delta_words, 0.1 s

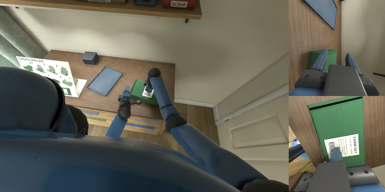R 32 729 456, -13 99 8, 32 -3 95, 0. L -133 678 426, -8 38 92, 26 -88 39, 60. Base. Camera 833, 0 87 49, 100 0 0

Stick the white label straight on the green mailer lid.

R left 5 down 8 near 13 tipaway 0 L near 1 tipaway 0 B500500500
